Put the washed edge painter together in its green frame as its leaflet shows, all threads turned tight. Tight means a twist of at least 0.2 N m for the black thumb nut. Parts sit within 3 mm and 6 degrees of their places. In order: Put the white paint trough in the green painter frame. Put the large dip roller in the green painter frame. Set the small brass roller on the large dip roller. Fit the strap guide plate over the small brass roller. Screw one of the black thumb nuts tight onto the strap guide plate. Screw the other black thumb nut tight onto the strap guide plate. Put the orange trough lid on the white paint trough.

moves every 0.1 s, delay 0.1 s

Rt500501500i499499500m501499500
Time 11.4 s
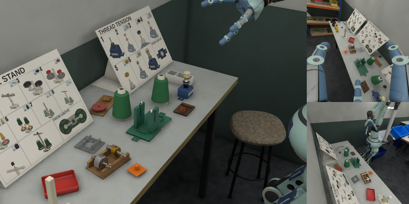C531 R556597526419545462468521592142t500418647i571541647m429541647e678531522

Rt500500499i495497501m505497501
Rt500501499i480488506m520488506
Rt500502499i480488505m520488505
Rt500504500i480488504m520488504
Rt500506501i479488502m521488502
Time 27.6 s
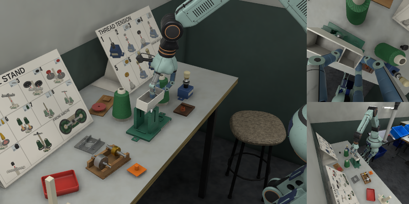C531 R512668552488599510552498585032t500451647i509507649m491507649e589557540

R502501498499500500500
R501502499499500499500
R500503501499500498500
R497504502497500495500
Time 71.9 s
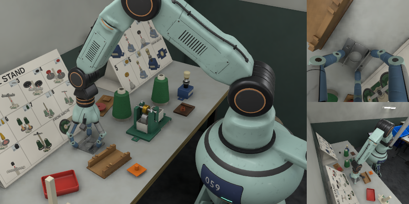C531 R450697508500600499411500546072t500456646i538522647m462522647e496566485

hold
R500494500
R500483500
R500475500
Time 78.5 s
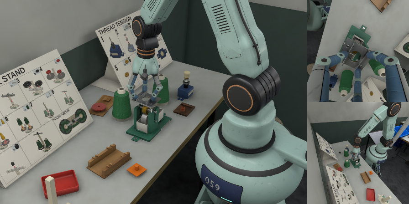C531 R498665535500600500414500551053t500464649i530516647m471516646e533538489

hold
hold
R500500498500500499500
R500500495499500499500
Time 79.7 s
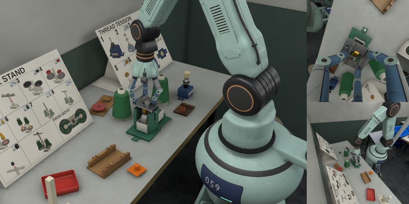C531 R498668533502600499414502551053t500464649i530516647m471516646e531539491

R500504500
R500504500
R500505500
R500505500
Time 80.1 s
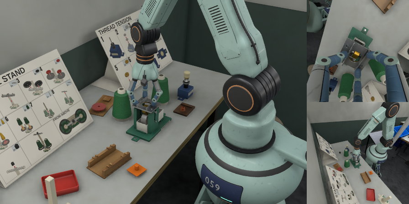C531 R498670533502600499414502551053t500464649i530516647m471516646e530540492

R500504500
R500504500
R501504500
hold
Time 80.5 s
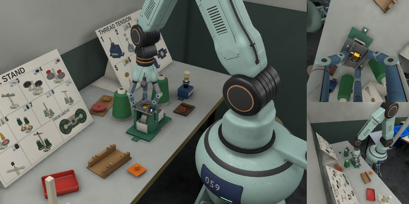C531 R498672533502600499414502551052t500464649i529516647m471516646e529541492

R500500500i500502500m499501500
Rm498501500
Ri500503500m498501501
Ri499499500m498498501
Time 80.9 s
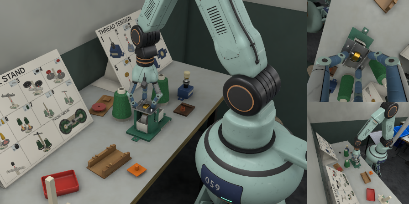C531 R499672533502600498414503551054t500466648i530520647m470520647e529541492

Ri499496500m499495501
Ri499493500m500492500
Rt500506499i499496500m500496500
Rt500501500i500500499m500500499
Rt500499500i502502500m498502500
Rt500497500i504503500m496503500
Rt500491499i508505500m492504500
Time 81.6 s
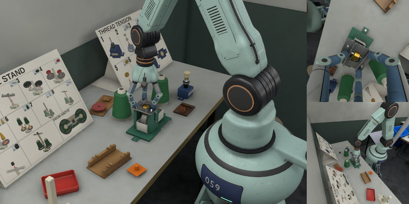C531 R498672533502600499414502551058t500463649i531520647m469521647e529541492

Rt500489498i507503500m491504500
Rt500493498i504500500m491503499
Rt500499499m495501500
R501495499m501498500
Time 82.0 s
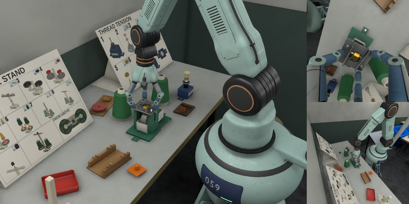C531 R498672533502600499414502551074t500454647i537522647m460524647e529541492

R501484499t500502500
R501473502500498500500m503498500
R501462512502494502500t500501500
R503464525506488505500
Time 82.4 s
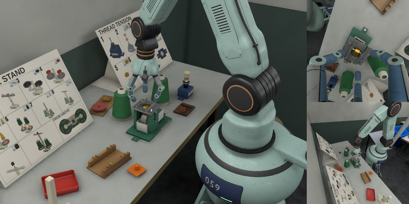C531 R499661535501600500412500548071t500456647i537522647m462522647e535536487

R507480540513480508500
R508494549518474509500
R508500548520473507500
R509501544520473503500
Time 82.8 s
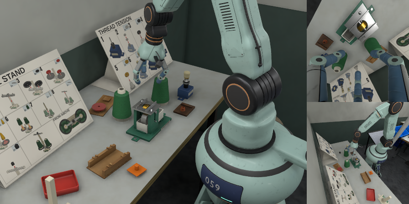C531 R500656554484597519403482513070t500457647i537522647m462522647e541535489

R510501546519471497500
R510501550517468492500
R510501556515464487500
R511502558511462484500
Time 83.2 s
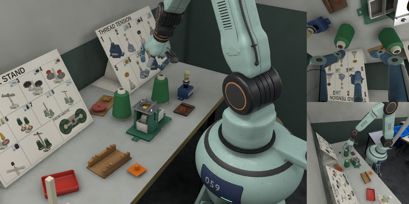C531 R504655576479592532408493462070t500457647i537522647m462522647e540537499

R512506559504461481500
R511513557496462481500
R510524554487464481500
R509536544483469484500
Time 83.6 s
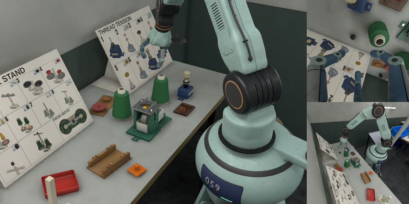C531 R508659597488597522439510422070t500457647i537522647m462522647e538545514

R508548530485475489500
R505550516490483494500
R501540506496492498500
R500528501
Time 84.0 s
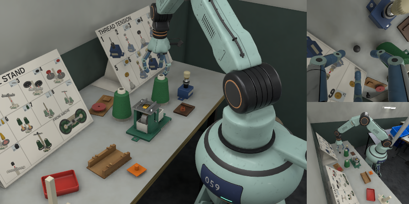C531 R511680609500600499469499405070t500457647i537522647m462522647e533571540

R500513499
hold
hold
R501504501t500504500i497498500m503498500
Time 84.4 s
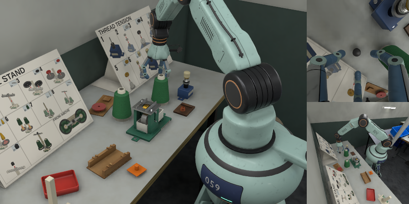C531 R511684608500600500469500405070t500457647i537522647m462522647e533572541

R501510502t500512500i490494500m511494500
R501514503t500512500i490494500
R501515502t500513500i489493500m511494500
R501516501t500503499i497498499m503498499
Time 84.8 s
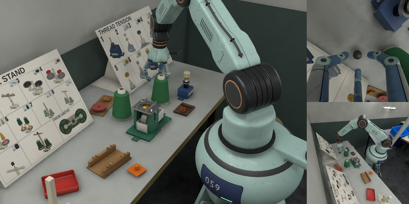C531 R512689609500600500469500405047t500469647i527516647m472516647e533576543

R500515500501500499500t500506498i492495497m508495497
R500512500t500502499i498499499m502498499
R500508500t500506499i494497499m506496499
R500504500t500507499i493496498m507496498
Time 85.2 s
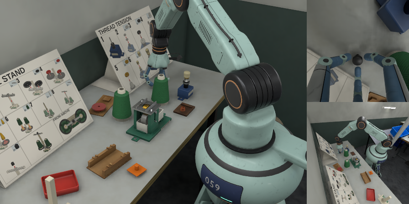C531 R512694609501600500469501405036t500474646i522513645m477513645e532579544

Rt500499501i500500501m500500501
Rt500502500i497498500m503498500
Rt500496501i504502502m496502502
Rt500504501i498498501m503499501
Rt500510501i492495501m508495501
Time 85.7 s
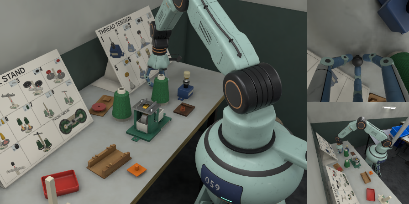C531 R512695609500600501469501405031t500476646i520512646m480512646e532579544

hold
Rt500501499i498499499m502499499
Rt500503497i494497496m506497496
Rt500507495i490494493m510494493
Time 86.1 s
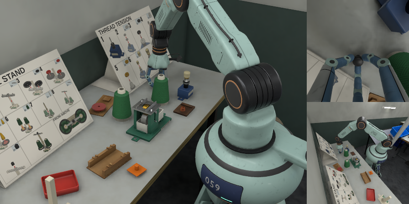C531 R512694609500600501469501405023t500480647i517510647m483510647e532579544

R500498500
R500488500
R500475499502499501500
R500459495510497504500
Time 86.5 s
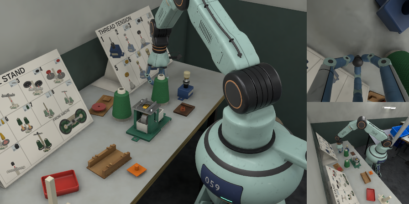C531 R512689609500600502470502405021t500481646i516509646m484509646e532575542

R500447489518495506500m509496496
R499442480523494508500
R497445474523493508500
R496449468516492504500
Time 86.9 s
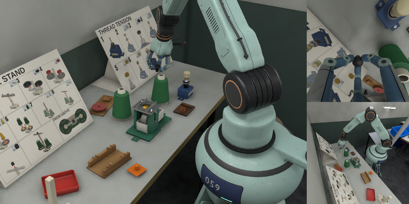C531 R510666602486594532477528407021t500481646i516509646m484509646e538550521

R495454463507492501500
R492459457501491499500
R492464452499490498500
R492471447498489498500
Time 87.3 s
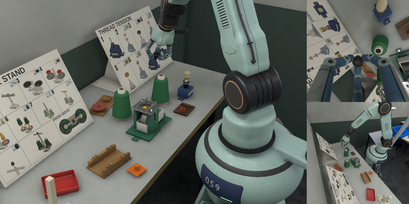C531 R508648584481591536489534407021t500481646i516509646m484509646e543536498

R492478444497489498500
R492485442496489497500
R493491440496489497500
R494498440496490498500
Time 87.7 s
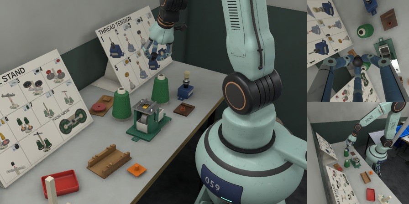C531 R506640559479593530505532405021t500481646i516509646m484509646e550531478

R495506440494490497500
R495517444489490493500
R495528448485491489500
R495539458484493486500
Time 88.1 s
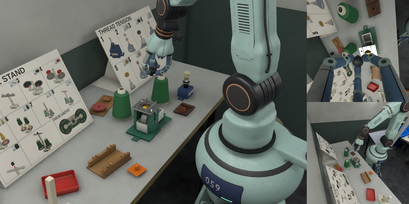C531 R505647534485598516521519404021t500481646i516509646m484509646e552530471

R496545467485494486500
R498541480489495490500
R500531491494497494500
R501516497
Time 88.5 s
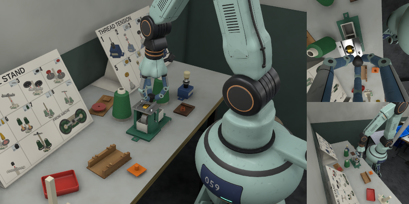C531 R504664524500600501529501404021t500481646i516509646m484509646e539534481

R500505499499499500500
hold
hold
R500500500
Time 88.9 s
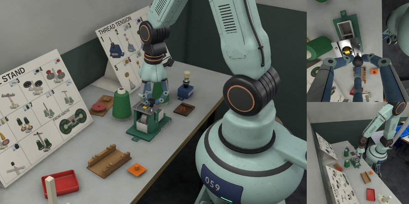C531 R504665524500600500530500405021t500481646i516509646m484509646e538535482

R500501500
R501502499
R500503499
R500504500
R500505500
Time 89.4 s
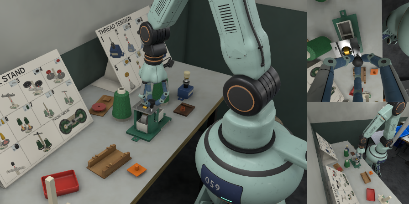C531 R504666524500600500530500405021t500481646i516509646m484509646e537535483

R500506500
R500506500
R500505500
R500505500
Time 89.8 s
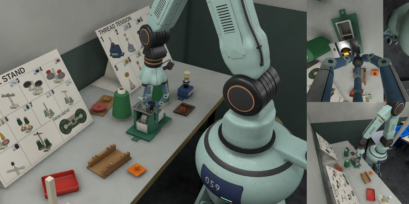C531 R504669524500600500530500405021t500481646i516509646m484509646e535536484

R501504500
R500500500
R500499500
hold
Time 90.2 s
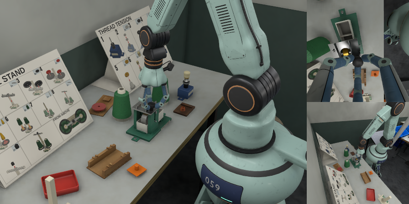C531 R504669524500600500530500405021t500481646i516509646m484509646e535536484

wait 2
Ri492494496m509495496
R500500500500508500500
R500500500500529500500
R499501500500549500500
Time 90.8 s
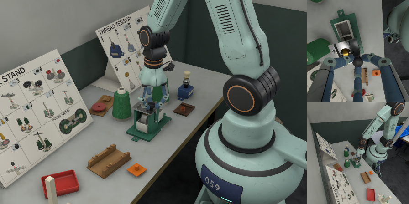C531 R504669524500600500511500401021t500481646i517509646m484510646e535536484

R499501500500556500500
R500500500499558500500
R500500500499558500500
R500501500500558500500
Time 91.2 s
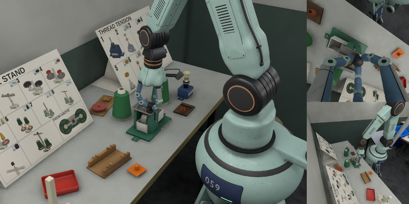C531 R504669524500600500432500426022t500481646i517508646m484510646e535536484

R500501500500559500500
R500500500499559501500i490496496m508494496
R500501500499558501500
R500501500500558500500
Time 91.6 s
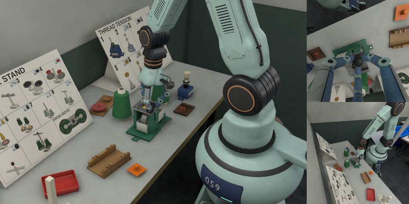C531 R504669524500600500400500505021t500481646i517509646m484509646e535536484

R499500500500558500500
R499501500499557500500
R500501500499558501500
R500500500500559501500
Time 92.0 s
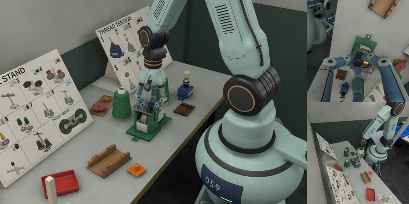C531 R504669524500600500440500580021t500481646i517509646m484509646e535536484

R499501500500558500500
R499501500499558500500
R499500500499558501500
R499501500500559501500
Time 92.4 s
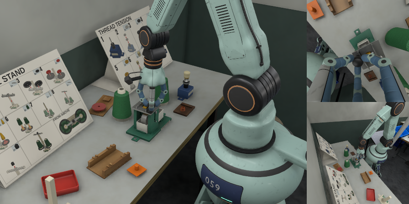C531 R504669524500600500523500597021t500481646i516509646m484509646e535536484

R499501500500558500500
R499501500499558500500
R499501500499558500500
R500501500500558500500
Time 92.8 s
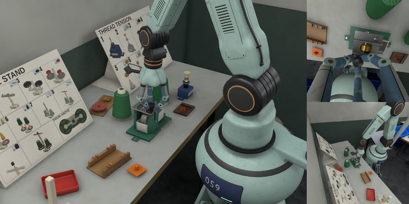C531 R504669524500600499590500545021t500481646i516509646m484509646e535536485

R499501500500558500500
R499501500500558500500
R500501501500558500500
R500501500500552500500
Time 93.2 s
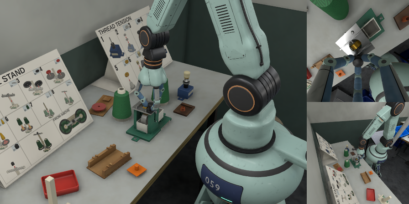C531 R504669524500600500592500460021t500481646i516509646m484510646e535536485

R499501500500529500500
R499501500500509500500
hold
hold
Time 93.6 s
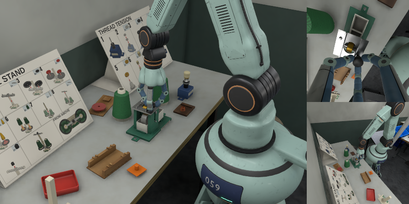C531 R504669524501600500578500437021t500481646i517509646m484510646e535536485

R500500500500500500500
hold
Ri490495495m508493495
hold
Rt500505499i492496497m506495497
Rt500502499i498499499m502498499
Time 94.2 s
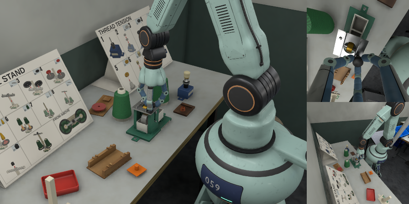C531 R504669524501600500578500437022t500481646i517509646m484509646e535536484

R499501500500495500500t500499500i501501500m499501500
R499501501500475500500t500497500i503502500m497502500
R499501501500454500500t500497500
R500501500501443500500
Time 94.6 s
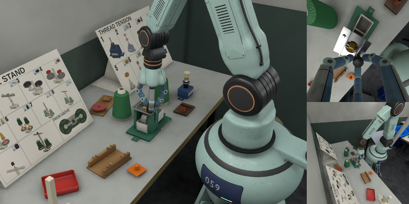C531 R504669524501600500595499469027t500479646i519511646m481511646e535536485

R500500500501441500500
R500500500500442500500i501500500
R500500500500442500500t500499500i501501500m499501500
R500500500500441500500
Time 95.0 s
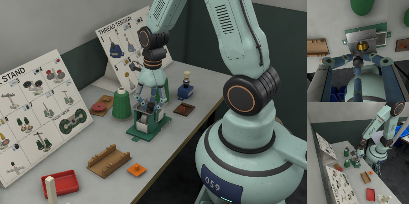C531 R504669524500600500585500553029t500478646i520511646m480511646e535536485

R500500500501441499500t500498500
R500500500501442499500
R500500500500442500500m499500501
R500500500500442500500
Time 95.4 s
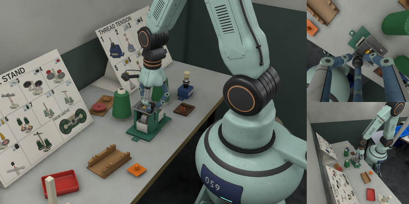C531 R504669524500600501513499599032t500476646i521512646m480512646e535536485

R500500500500441500500
R500500500500441499500
R500500500500441499500
R500500500500442500500t500500501
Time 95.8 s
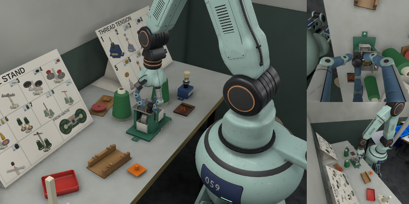C531 R504669524501600500431500572032t500476646i521512646m479512647e535536485

R500500500500442500500
R500500500501441500500
R500500500501441500500
R500500500500441499500
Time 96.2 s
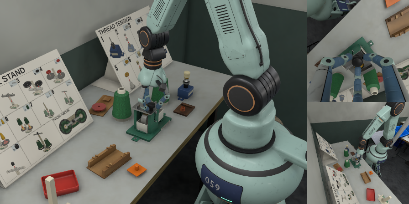C531 R504669524500600500400500493032t500476647i521512646m479512647e535536485

R500500500500442499500
R500500500500441500500
R500500500501441500500
R500500500501441500500
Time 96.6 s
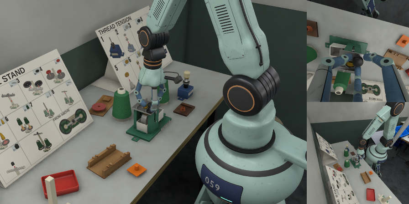C531 R504669524500600500442500419032t500476647i521512646m479512647e535536485

R500500500500441499500
R500500500500442499500
R500500500501445500500
R500500500501466500500
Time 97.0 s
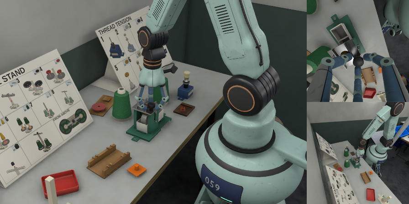C531 R504669524501600500524500403032t500476647i521512646m479512647e535536485

R500500500500488500500
hold
hold
Rt500506500i497498501m505497500
R500500500500501500500
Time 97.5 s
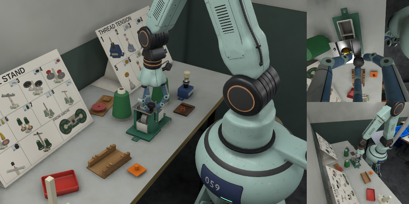C531 R504669524501600500535500406032t500476647i521512646m479512647e535536485

Rt500506500i496498501
R500500500500505500500t500505500i499499500m505497500
R500500500500525500500t500503498i496498498m503498498
R500500500500546500500t500506497i491495496m507496496
